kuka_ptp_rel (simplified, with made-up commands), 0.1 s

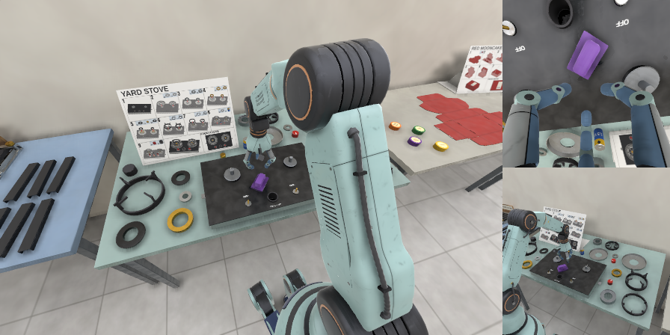R joints 10 26 95 0 52 -46, 482 -91 118, -4 -2 -100, 81 59 -5, 51, tips 0 -34 146, 29 17 146, -29 17 146. Torso joints 220. Base. Head -28 49. Camera 43 175 684, 58 -30 -76, -46 -89 0

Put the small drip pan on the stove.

PTP_REL {A1 -0.08, A2 0.12, A3 -0.17, A4 -0.06, A5 0.08, A6 0.12}
GRIP(51.7)
SET_base({forward 23.5, left -11.0, turn_left -0.22})
